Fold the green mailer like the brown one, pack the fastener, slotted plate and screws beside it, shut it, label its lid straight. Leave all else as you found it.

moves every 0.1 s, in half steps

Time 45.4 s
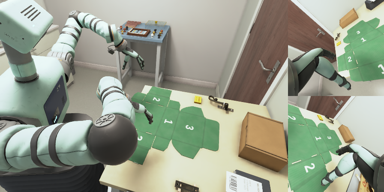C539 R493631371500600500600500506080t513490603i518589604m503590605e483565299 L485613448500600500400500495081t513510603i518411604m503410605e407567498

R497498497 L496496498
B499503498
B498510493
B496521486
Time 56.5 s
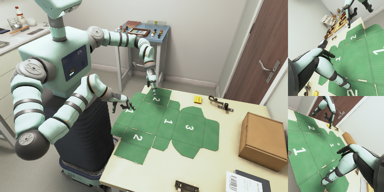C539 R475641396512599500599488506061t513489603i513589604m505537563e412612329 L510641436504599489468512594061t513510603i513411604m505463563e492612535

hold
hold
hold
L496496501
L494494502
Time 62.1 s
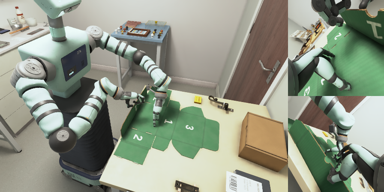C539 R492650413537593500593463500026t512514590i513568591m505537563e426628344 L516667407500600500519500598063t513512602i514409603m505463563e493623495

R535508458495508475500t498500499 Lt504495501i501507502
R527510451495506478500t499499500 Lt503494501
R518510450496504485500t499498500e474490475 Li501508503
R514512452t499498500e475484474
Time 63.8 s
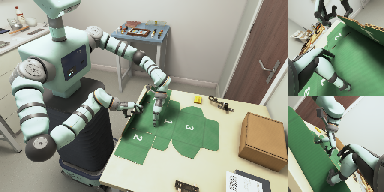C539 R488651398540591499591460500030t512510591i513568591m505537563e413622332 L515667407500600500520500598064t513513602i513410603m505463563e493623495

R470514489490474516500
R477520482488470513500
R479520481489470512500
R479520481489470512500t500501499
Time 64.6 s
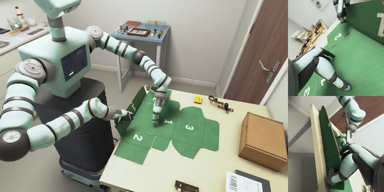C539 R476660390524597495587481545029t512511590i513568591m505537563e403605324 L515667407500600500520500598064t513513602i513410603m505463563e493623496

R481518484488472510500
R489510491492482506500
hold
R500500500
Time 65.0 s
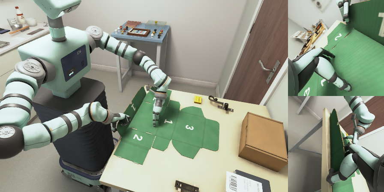C539 R473663388520598493581488558029t513511591i513568591m505537563e402600323 L515667407500600499519501598064t513513602i513411604m505463563e493623496

hold
hold
Lt502491502
R503500500
hold
Lt502492501
Lt502493501
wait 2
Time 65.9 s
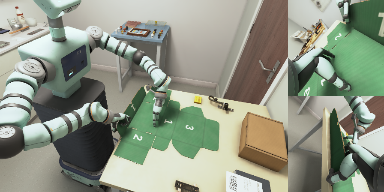C539 R473663388520598493581488558029t513511591i513568591m505537563e402600323 L515667407500600499519501598063t513513602i513411604m505463563e493623496

R522492495503496503500e515480503 Lt502493501
R543484489505492503500e525468505
R554480493507488505500e537462510
R557480502509484508500e547458515
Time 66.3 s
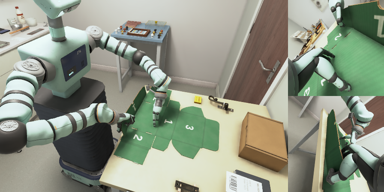C539 R479661387518598496579488561029t513511591i513568591m505537563e407595324 L515667407500600499519501598064t513513601i513411603m505463563e493623496

R554480517511482509500t499500500e555462522
R551480530509482508500 Lt502492502
R540488545509482508500
R528494555508480509500
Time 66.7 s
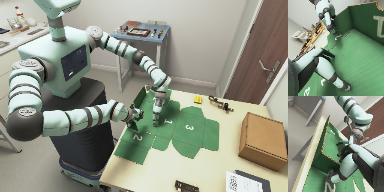C539 R491658393511599506570488571030t513510591i513568591m505537563e419589330 L515667407500600499519501598064t513513601i513411604m505463563e493623496

R512502561508482509500 Lt502491502
R496508561508484509500
R484512555508484509500
R480512548508486509500 Lt502490502
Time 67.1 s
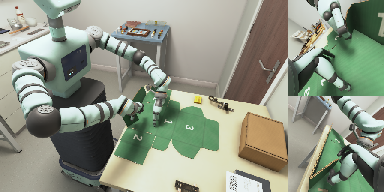C539 R490659406503599512560488579030t512510591i513568591m505537563e427593334 L515667407500600499519501598064t513513602i513411604m505463563e493623496

R478512537506488508500t501501500
R478512527505490506500
R484508516
R492502506t501500500 Lt502490503
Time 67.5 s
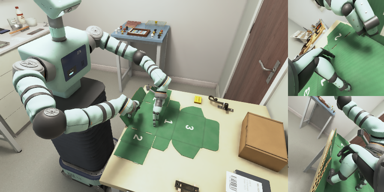C539 R486661412498599516555488583029t512511591i513568591m505537563e429596336 L515667407500600499519501598063t513513602i513411603m505463563e493623496

R497500503t502500500
Lt502489503
hold
R503498497
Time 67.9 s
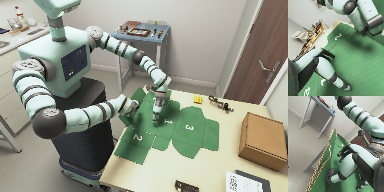C539 R485661413498599516555488583029t513511591i513568591m505537563e429596336 L515667407500600499519501598063t513513602i513411604m505463563e493623496

R517492483497506497500t501499500
R531486466495512494500
R531482450494516492500
R525484440492516491500 Lt502490502
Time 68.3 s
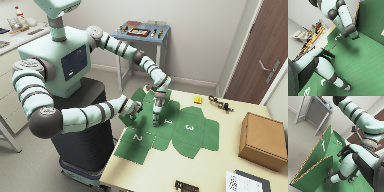C539 R490659407501599514559488580029t514510591i513568591m505537563e427593334 L515667407500600499519501598063t513513602i513411604m505463563e493623496

R514488439491516489500e472474482
R506490440492516491500t499500500e473474484
R520484436495512494500
R541480431497508497500
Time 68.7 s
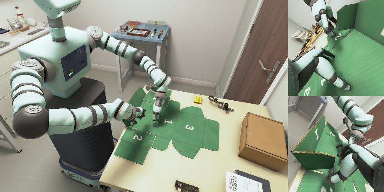C539 R494656392510599507568488572029t513510591i513568591m505537563e421589330 L515667407500600500519500598063t512512602i513411603m505463563e493623496

R556488429497506497500 Lt502491502
R558504430496506498500
R560516431496506498500 Lt502492501
R561520436497506497500
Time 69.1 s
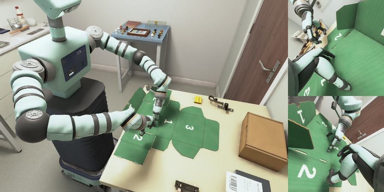C539 R506656376512599505571488569029t513510591i513568591m505537563e422594331 L515667407500600499519501598063t513513602i513411604m505463563e493623496

R556524442496506495500
R550528450496506495500
R541528462
R532524473497504500500 Lt501492502
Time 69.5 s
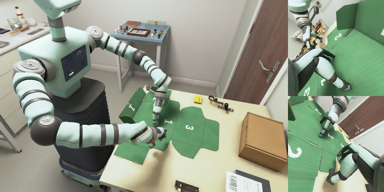C539 R517662365514599503573488567029t513510591i513568591m505537563e426602334 L515667407500600500519500598063t513512602i513411604m505463563e493623496

R518514485 Lt501492502
R508504494499502498500
R503500500 Lt501491502
hold
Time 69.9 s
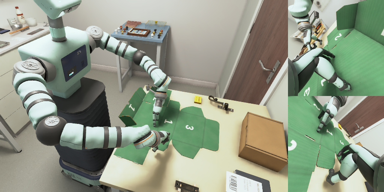C539 R519664363514599502574488566029t513510591i513568591m505537563e428604336 L515667407500600499519501598063t513512602i513411604m505463563e493623496

hold
R503516503
R503530503e508514509
R503528503
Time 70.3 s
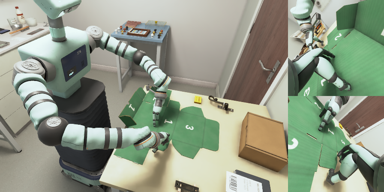C539 R519667363514599502574488566029t513510591i513568591m505537563e428606337 L515667407500600499519501598063t513512602i513411604m505463563e493623496

R504516505
R504508507
R505502509
R505502512
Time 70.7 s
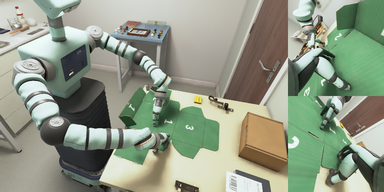C539 R520669365515599502574488566029t513510591i513568591m505537563e429607338 L515667407500600499519501598063t513512602i513411604m505463563e493623496

R505500512
R506500510
R505498509t502502500 Lt501490502
R504494507t503503499 Li502515503
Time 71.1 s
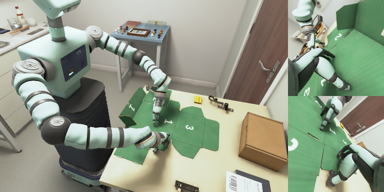C539 R520669366514599501574488566031t511508591i513568591m505537563e430606338 L515667407500600499519501598063t512512602i513411604m505463563e493623496

R505488506
R505478509
R506470513t504504498 Lt501490502
R510460521t504505498
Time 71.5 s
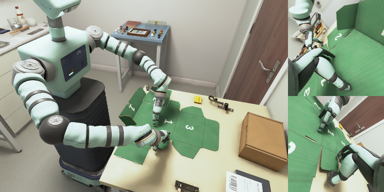C539 R520666366515599502574488566031t511508591i513568591m505537563e430604337 L515667407500600499519501598063t513513602i513412604m505463563e493623496

R514452532
R520452549
R525460560t505505498
R528478570t505505498e533476527
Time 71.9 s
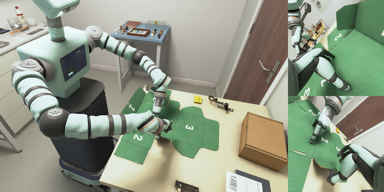C539 R523654373515599501574488566028t512511590i513568591m505537563e433597339 L515667407500600499519501598062t512512602i512412604m505463563e493623496

R529496572e536486533
R527514566e533500533 Lt502490502
R524522556t502497500
R521532543t500496501 L500528506
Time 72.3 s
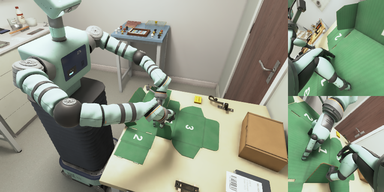C539 R528655388514599501574489566025t516515589i513568591m505537563e440596346 L515667407500600500519500598062t513511602i513411603m505463563e493623495

R519536531t499496501
R513544525t498496501
R508544519t498496500
R505534509t498497500
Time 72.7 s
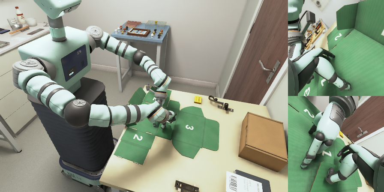C539 R531663393514599502574488566028t515511590i513568591m505537563e444602352 L515667407500600500519500598062t513511602i513411603m505463563e493623496

R503522503
R501512502
Rt499499500
hold
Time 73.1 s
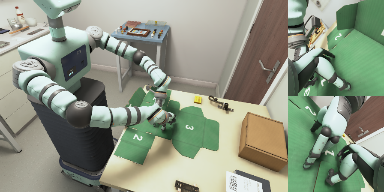C539 R531666394514599502574488566030t513510591i513568591m505537563e444604353 L515667407500600500519500598062t513511602i513411603m505463563e493623496

R500498497
R497474487
R492446475
R486428462500498500500t500500499e480454467
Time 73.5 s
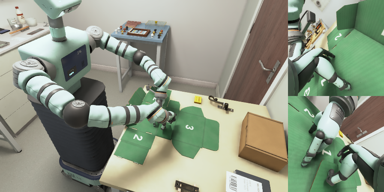C539 R531662392515599502574488566031t513509591i513568591m505537563e442600350 L515667407500600500519500598062t513511602i513411603m505463563e493623496

R479426450t500501500 Lt501491502
R456444445501496502500
R433466442501490502500
R421482441501488502500
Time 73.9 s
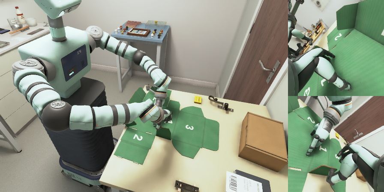C539 R521648380515599502572488569030t513510591i513568591m505537563e432592338 L515667407500600500519500598062t513512602i513412604m505463563e493623495

R418494441503488503500
R420510442503488503500e427502454
R420524442501488504500
R423530442501488504500 Lt502491502
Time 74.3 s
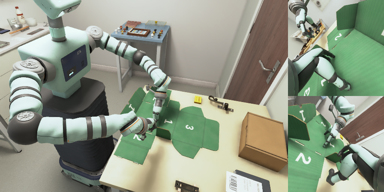C539 R503650367514599504566488574030t513510591i513568591m505537563e416593328 L515667407500600499519501598062t513512602i513412604m505463563e493623496

R424534444503488503500
R434542446503490503500
R446546451500490503500 Lt502492502
R462544461500492503500
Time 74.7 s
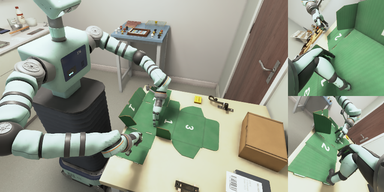C539 R488658355512599506559488579030t513510591i513568591m505537563e402597323 L515667407500600499519501598062t513512602i513412604m505463563e493623496

R474536472501494502500
R487520485
Lt502492501
R501500502
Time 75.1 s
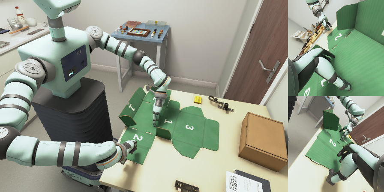C539 R484663351512599507557487581030t513510591i513568591m505537563e400600322 L515667407500600499519501598062t513512602i513412604m505463563e493623496

hold
hold
R504516505
R505530509
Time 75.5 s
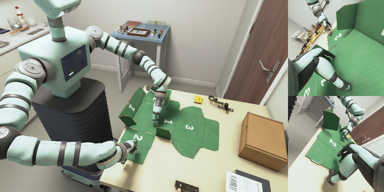C539 R484665351511599507557488581030t513510591i513568591m505537563e400601322 L515667407500600499519501598062t513512602i513412604m505463563e493623496

R505528509
R505516506e511504504
R504508507
R505502509
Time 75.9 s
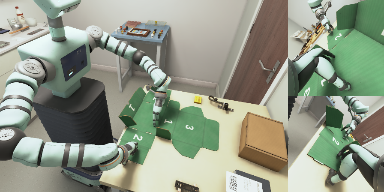C539 R485669353511599507557488581030t512510591i513568591m505537563e402602323 L515667407500600499519501598062t513512602i513412604m505463563e493623495

R506502513 Lt502492502
R507502515
R505500512
R506500510t502503499
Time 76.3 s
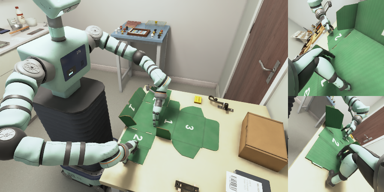C539 R485669354511599507557488581032t511508591i513568591m505537563e403602323 L515667407500600499519501598062t513512602i513412604m505463563e493623496

R505496509
R505488509 Lt503491502
R506478510t503505498
R506468513 Lt502490502
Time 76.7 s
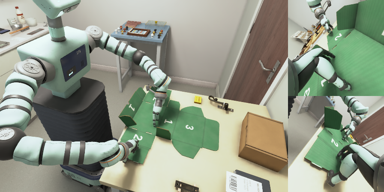C539 R486667354511599507557488581032t512508592i513568591m505537563e402601323 L515667406500600499519501598062t513512602i513413604m505463563e493623496

R507462520t503506497
R511460525t503506497
R513462531501500502500t503507497
R514468532 Li502513503
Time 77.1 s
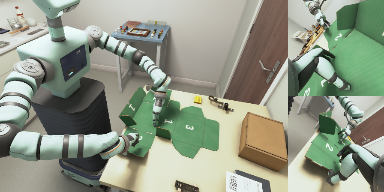C539 R487658357511599506557488581031t513509591i513568591m505537563e403597323 L515667407500600499519501598061t513512602i513413604m505463563e493623496

R512480529t502506497 Lt503491502
R508494519
R499502496t501504498
R491508474t501502499
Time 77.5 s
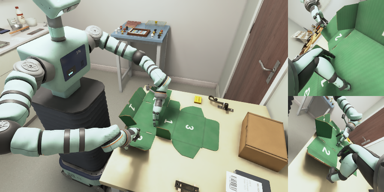C539 R487655359510599507557489581025t514515589i513568591m505537563e403595323 L515666407500600499519501598061t513512602i513413604m505463563e493623496

R488526461t500499500
R488540461t499496501e487516498
R492530475t499495501
Rt499496501
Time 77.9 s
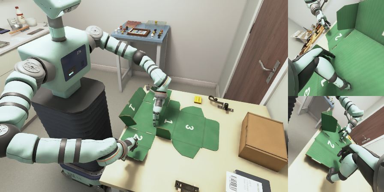C539 R485661352511599507557488581027t514513590i513568591m505537563e401598322 L515666407500600499519501598061t513511602i513413604m505463563e493623496

hold
Lt502493501
Lt503493501
R500508500
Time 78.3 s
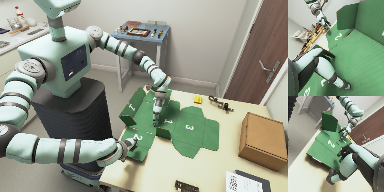C539 R485661352511599507557488581029t513511591i513568591m505537563e400598322 L515666407500600499519501598061t513511602i513412604m505463563e493623496

R502532499
R503546500
R505532509 Li501514503
R507512518
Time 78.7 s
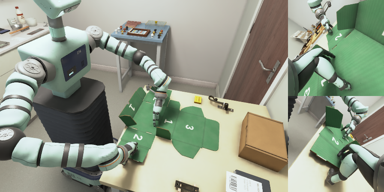C539 R485669353511599507557488581029t513511591i513568591m505537563e401602323 L515667407500600499519501598061t513511602i513413604m505463563e493623496

R509502523
R511498522
R509496516
R505494512
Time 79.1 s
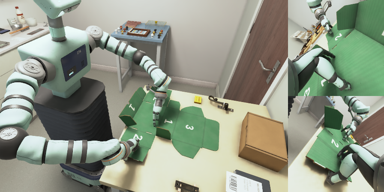C539 R486668357511599507557488581029t513510591i513568591m505537563e403603324 L515667407500600499519501598061t513511602i513412604m505463563e493623496

R506486508
R509472508
R510450515 Lt503494501
R512430527e507458499
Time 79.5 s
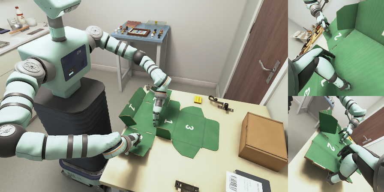C539 R488660360511599507557488581029t513510591i513568591m505537563e404599323 L515667407500600499519501598061t513511602i513413604m505463563e493623496

R516420541e515452503
R520420551t499500500e521456506
R525426560
R528436570
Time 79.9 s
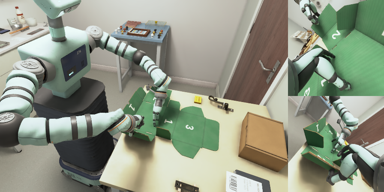C539 R492644371511599507557488581030t513510591i513568591m505537563e408589325 L515667407500600499519501598061t513511602i513413604m505463563e493623496

R532446578t500501500
R533458582
R533474582e557480530
R530486576e551484530
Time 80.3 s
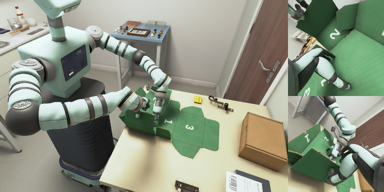C539 R498636387511599507557488581029t512511591i513568591m505537563e419584330 L515667407500600499519501598061t513511602i513413604m505463563e493623496

R523496559e539490525
Re517498511
R491492471
R476488431
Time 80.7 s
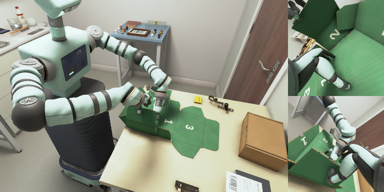C539 R499635390511599507557488581029t513511591i513568591m505537563e422583332 L515667407500600499520501598061t513511602i513412604m505463563e493623495

R475492430
R479496442
R482498447t500500499 Li501514503
R482498447
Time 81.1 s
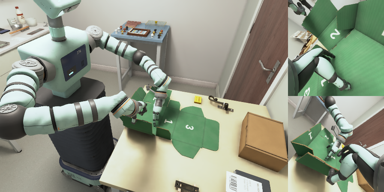C539 R495634378511599507557488581029t513511591i513568591m505537563e412584327 L515667407500600499519501598061t513511602i513413604m505463563e493623496

R482496445t500499500
R483498449t500499500 Lt503493501
R491498471
hold
